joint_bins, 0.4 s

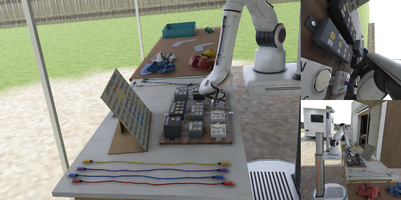R joints -52 34 126 -67 84 79, 322 101 58, -41 -61 -68, 83 -56 0, 0, tips 25 53 154, 26 79 157, 9 64 89, -14 61 79, -31 59 72. Torso joints 586. Base. Camera 318 1668 687, 21 -91 -36, -98 -18 -11

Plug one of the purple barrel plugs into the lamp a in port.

127 152 103 122 159 95 0 129 131 126 129 125 126 128 128 128 128 128 128 128 128 128 128 128 128 128
